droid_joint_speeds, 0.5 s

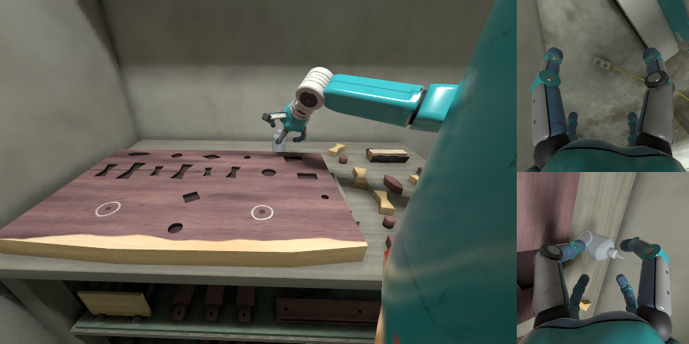R joints 0 54 2 96 24 -60 90, 461 -630 900, 58 -41 -70, 2 -86 52, 67, tips 0 -40 123, 40 0 123, 0 40 123, -41 0 123. L joints -8 34 -66 56 -164 22 -38, 44 375 464, 0 0 -100, 0 -100 0, 126, tips 0 73 123, 73 0 123, 0 -73 123, -73 0 123. Torso joints 508. Base. Head -52 30. Camera 131 -71 1127, 53 -68 -50, -79 -61 0

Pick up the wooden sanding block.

[-0.32, 0.37, 0.08, 0.04, 0.58, 0.26, -0.54, 0.47, 0.000, 0.000, 0.000, 0.000, 0.000, 0.000, 0.000, 0.000, 0.000, 0.000, 0.000, 0.000, 0.00, 0.00, 0.00, 0.00, 0.00, 0.00, 0.00, 0.00, 0.000, 0.000, 0.000, 0.000, 0.000, 0.000, 0.000, 0.000, 0.000, 0.000, 0.000, 0.000, 0.000, 0.000, 0.000, 0.000, 0.00, 0.00]
